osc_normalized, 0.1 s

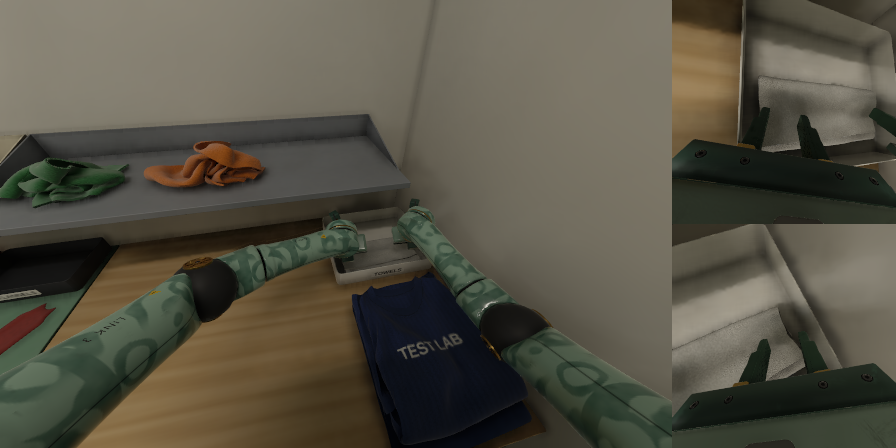R 694 -248 74, 56 -21 -80, -6 -97 22, 40. L 643 -44 77, 58 -15 -80, 1 -98 19, 40. Base. Head 0 40. Camera 142 0 610, 76 0 -64, 0 -100 0

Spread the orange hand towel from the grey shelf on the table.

[-0.001, -0.001, 0.003, 0.000, 0.000, 0.000, 0.27, -0.002, 0.000, 0.003, 0.000, 0.000, 0.000, 0.28, 0.000, 0.000, 0.000, 0.000, 0.000]
